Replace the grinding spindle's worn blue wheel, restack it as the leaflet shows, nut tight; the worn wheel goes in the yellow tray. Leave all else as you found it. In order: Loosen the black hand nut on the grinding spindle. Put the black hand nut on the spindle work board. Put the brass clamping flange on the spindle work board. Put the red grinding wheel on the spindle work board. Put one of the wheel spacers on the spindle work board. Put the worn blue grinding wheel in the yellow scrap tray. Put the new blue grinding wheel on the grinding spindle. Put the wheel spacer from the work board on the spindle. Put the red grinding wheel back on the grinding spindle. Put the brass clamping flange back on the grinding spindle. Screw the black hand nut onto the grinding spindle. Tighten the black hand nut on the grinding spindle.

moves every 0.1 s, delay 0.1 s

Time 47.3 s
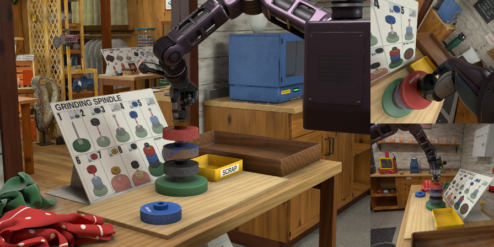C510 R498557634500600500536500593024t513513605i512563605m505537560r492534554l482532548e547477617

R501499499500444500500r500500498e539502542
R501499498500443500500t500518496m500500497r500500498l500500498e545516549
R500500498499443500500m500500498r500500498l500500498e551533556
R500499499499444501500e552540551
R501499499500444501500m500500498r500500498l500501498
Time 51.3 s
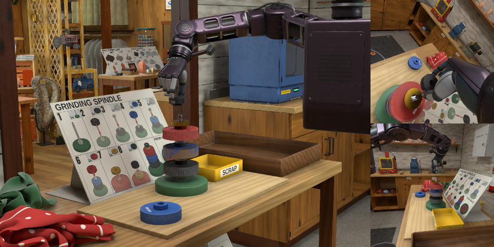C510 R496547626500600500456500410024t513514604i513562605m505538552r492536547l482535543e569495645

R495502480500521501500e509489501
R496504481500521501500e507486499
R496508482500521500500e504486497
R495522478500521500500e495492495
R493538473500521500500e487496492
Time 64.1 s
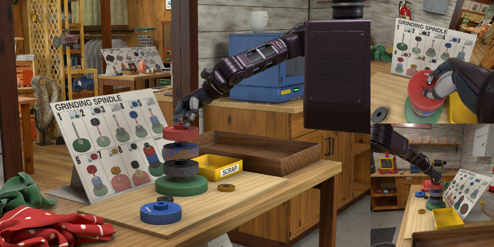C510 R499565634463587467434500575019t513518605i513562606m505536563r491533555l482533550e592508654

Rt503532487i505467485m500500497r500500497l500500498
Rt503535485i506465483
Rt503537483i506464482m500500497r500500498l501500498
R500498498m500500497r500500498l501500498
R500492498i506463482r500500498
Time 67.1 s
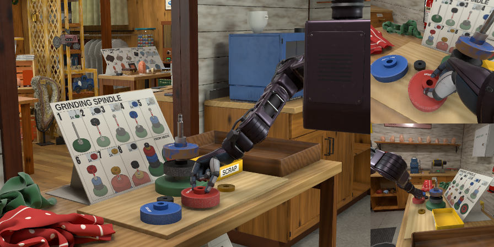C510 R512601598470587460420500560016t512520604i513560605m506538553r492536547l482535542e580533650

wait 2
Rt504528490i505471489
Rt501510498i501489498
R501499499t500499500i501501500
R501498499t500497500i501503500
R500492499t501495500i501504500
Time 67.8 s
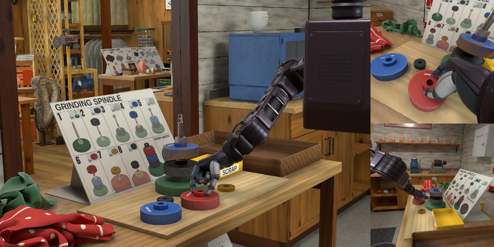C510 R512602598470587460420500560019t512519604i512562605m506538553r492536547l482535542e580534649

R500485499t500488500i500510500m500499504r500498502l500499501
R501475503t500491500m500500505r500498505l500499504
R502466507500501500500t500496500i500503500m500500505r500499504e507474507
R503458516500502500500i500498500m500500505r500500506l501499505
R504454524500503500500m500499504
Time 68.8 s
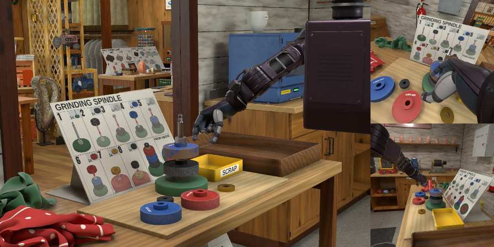C510 R515568615468586462424500564031t512510604i513569605m506536562r492534556l482533550e596511655

R505451531500503499500
R505450531500503500500
R504453531500503500500
R498464533500504500500e514487495
R490483532500505499500
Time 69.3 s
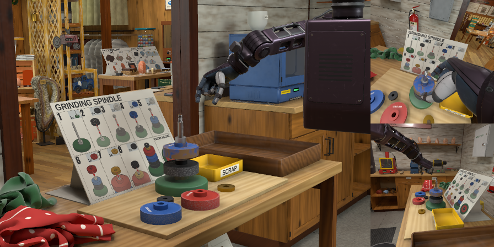C510 R517545630466586463427500568031t512509604i513569605m506536562r492534556l482533550e611500654

R481511522501505500500
R476536510501505500500
R475549501
R477549497500503500500
R483538497e475515502
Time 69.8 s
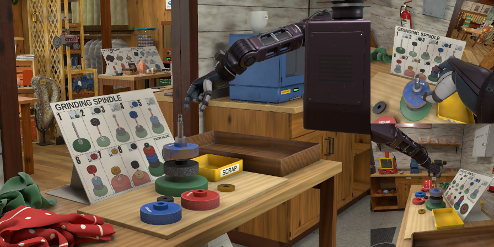C510 R507555638464587466432500573031t512509604i513569605m506536562r492534556l482533550e604500654

R489527497500502500500e482511501
R495514497e490506500
R498506497e496503500
hold
hold
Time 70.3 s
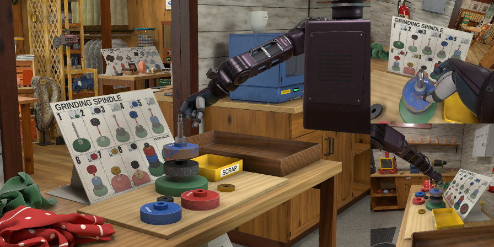C510 R503565638463587466433501574031t512509604i513569605m506536562r492534556l482533550e596505655

hold
R496509495t500503500i500497500
R492518491t501508500i501492500m500500499r500500499l500500499
R489524489t500503500i500497500m500500501r499500500l501500500
R489521490t501509499i501492499m500500499r500500499l500500499
R494515493t500498500i500502500m500500501r500500501l500500501
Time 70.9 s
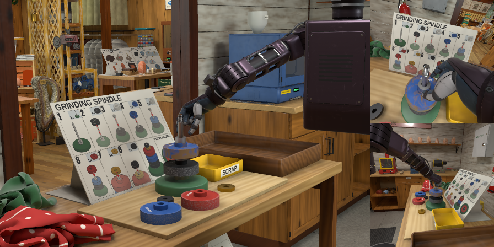C510 R501570635463587466433500574023t513514604i513563606m506536562r492534555l482533549e592508654

R498507496t500504500i500495500
hold
R500500499t500504500
Rt500504500i499500500
R500500498t500499500i500498499
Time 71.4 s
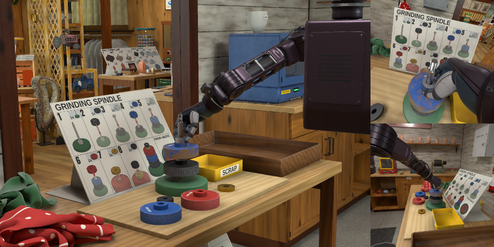C510 R499575634463587466433500574017t513519604i513560606m506536562r492534556l482533550e589511654

Rt500505499i501492498m500500499r500500499l500500499
Rt501510498i502487497m500500497r500500497l501500498
Rt501514497i502484496
R501496499m500500497l501500498
R501489498t501514497m500500497r500500498l501500498
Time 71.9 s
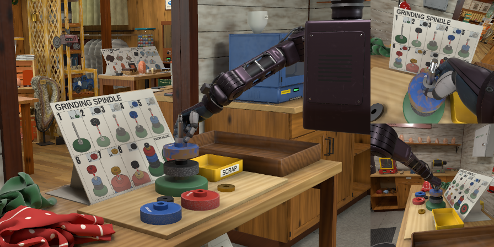C510 R499575634463587466433500574014t513520604i513558605m506536560r492534554l483533548e589511654

R501478498r500500498e505485500
R501465498m500500497r500500498l500500498e506477499
R500454499r500500498l500500498e507473498
R500448499t500508498i501489498m500500497r500500498l500500498e509470497
R507450500500501500500t500504499i500493499r500500498e515473497
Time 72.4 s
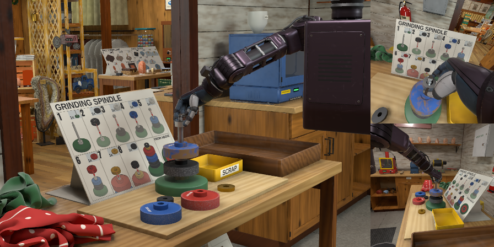C510 R499561634463587467433500575014t513520604i513558605m506536555r492534551l483533545e591504654

R519454502500502500500t500505499m500501499l500501499
R531473505500504500500t501507499r499501499
R540500508500505500500t501509498i502492498
R541528508500506500500t501510498i502490498m500501499r500501499l500501499
R537546508500507500500t501512497i502489497
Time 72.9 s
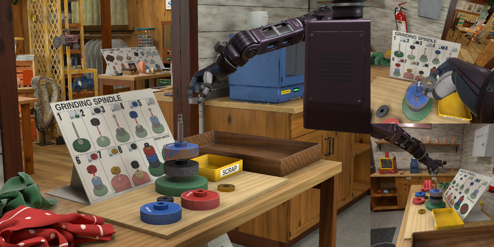C510 R511549637461587469438500578016t513519604i513558605m506537554r491534549l482534544e604498654

R531552506500507500500t501507499i501493499r500501499
R529555505500506499500t500506499i500494499
R529555505500506499500m500500501
R531556505500506500500l500500501
R531555506500506500500t501507499i501493498
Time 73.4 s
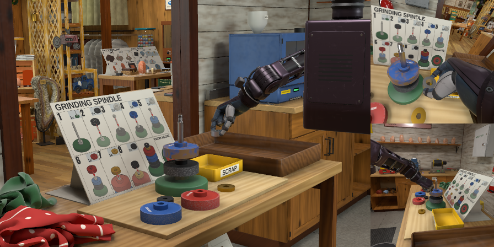C510 R526574641458587473446500584016t513519604i512558606m506538553r492535548l482534543e616512654

R531555506500506500500t501506499
R527552505500506500500t501508499i501492498
R522548504501505500500t501509498i501491498l500500499
R514541502501503500500t501511497i502490497m500500499r500501499
R507535500t501512497i502488497l500501499e495518499
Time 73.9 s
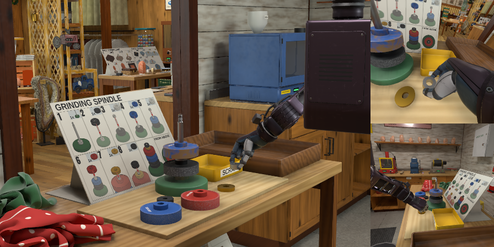C510 R539598644455587477454500589016t513519604i512558605m506538554r492535548l482534544e621522653

R502527499t501510498i502489498e495516499
R500518499t501505499i501494499e496512499
R500510500m500500501
Rr500499501l501499501
Rt500506499
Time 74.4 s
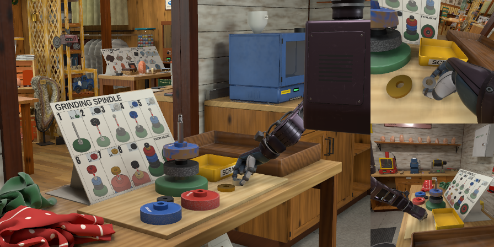C510 R540609644455587477454500589016t513519604i513557605m506538554r492536547l481535543e618529652

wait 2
Rt500503499i500497499
R499499499t501500500i500499500
Rt500498500i500502500
R499497499t500496500i500504500
R499492499t499490500i500512500m500499502r500500502l500500501
R499485499m500499504r500499504l500498502
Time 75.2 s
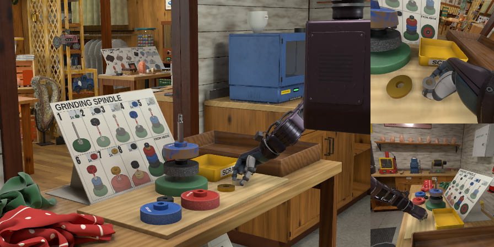C510 R540608644455587477455500589020t513517604i513560605m506538554r492535548l482534544e618529652

R496475498t500494500m500499506l500499504
R492467498500498500500r500500503
R482460496500495500500m500500504r500500503l500500503
R473455496500493500500r500500502
R466453494500492500500
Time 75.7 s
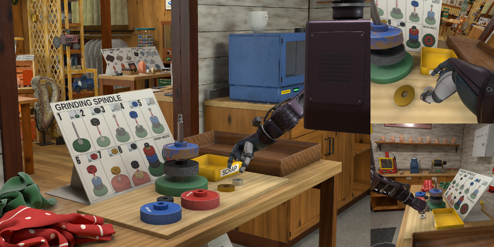C510 R537596643456587476453500588033t513508604i513570605m506537561r492535553l482533548e621524653

R464453494500491500500r500500501l500500501e482482505
R461457493500491500500t500501500e475480506
R457461493500491500500r500499501
R453470491500491500500
R453477492500492500500
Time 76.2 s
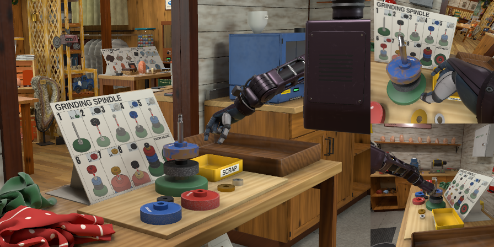C510 R520575640460587470441500580033t513508604i513570605m506537562r492534555l482533550e612515655

R462485493500494500500
R472489495500496501500
R486495496
hold
hold
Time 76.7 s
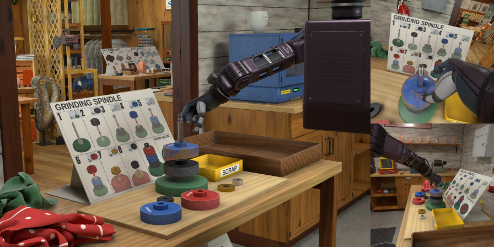C510 R503568638463587466433500575032t513509604i513570605m506537562r492534555l482533550e597511655

hold
hold
R496509495t500501500i500499500
R491518491t500509500i500492500r500500499
R489524489t500501500i500499500r500501500
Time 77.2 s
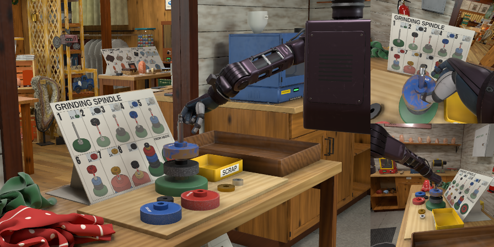C510 R503570637462586467433500575032t513509604i513570605m506537562r492534555l482533550e597512655

R489522490t500511499i500490499m500500499r500500499l501500499e484511498
R494515493t500497500i500502500m500500501r500500501l501500500
R498507497t500504500i500495500
Rt500508500i500496500l500500501
R501502499t499507500
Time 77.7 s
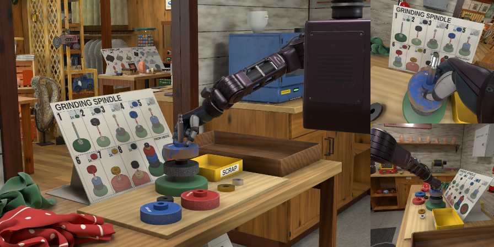C510 R499577634462586467433500575022t513515604i513563605m506537563r492534556l482533550e590516654

Rt500513498i501485497m500500498r500500499l500500499
Rt502526491i504472490m500500497r500500497l500500498
R499502499500500499500t503536484i506463482
Rm500500497r500500497l501500498
Rt502536483i504463481m500500497l501500498
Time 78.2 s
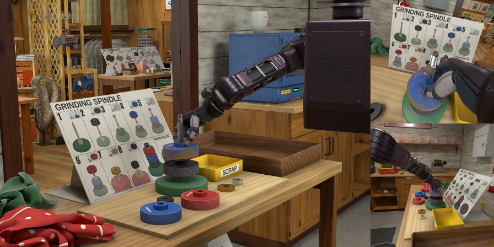C510 R499578634462586467434500575016t515520604i514560605m506537560r492534553l482533548e590517654

Rr500500498
R500498499i506463482m500500497r500500498l500500498
R501492499
R500481499m500500497r500500498l500500498
R500468499t504532486i506466485r500500498
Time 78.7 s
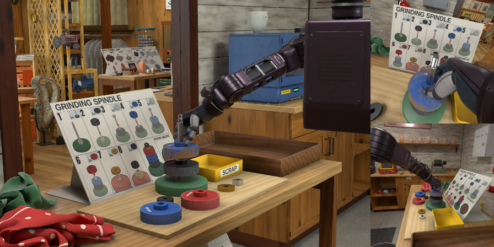C510 R499576634463587466433501575015t513521604i513560605m506537556r492534550l482533545e590516654

R500456499t505535483i506463482m500500498l500501498e506475500
R501451499t505536483m500501498r500501499e509472500
R501449499e509472499
R500449498r499501499l500501499e507475498
R502450502e508476497
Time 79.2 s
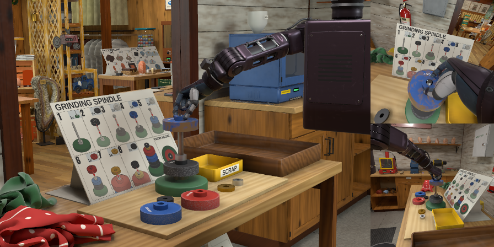C510 R499556634463587467434500575016t513521604i513560605m506538552r492534548l482534543e593506654

R505452508500501500500e514480498
R512462520500503500500e521487499
R519477532500506500500r500501499e527496500
R523499538500508500500e527506501
R521522536500508500500
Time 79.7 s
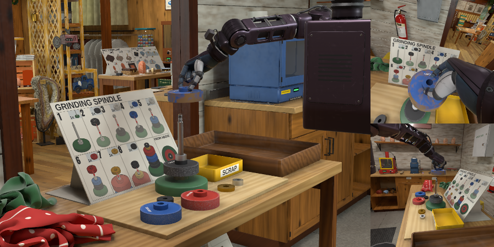C510 R504539643461587468437500578016t513521604i513560605m506538552r491535547l482535543e601498654

R519539532500508500500
R517547529501508500500
R517548528501508500500
R517547528501507500500
R517547528500507500500
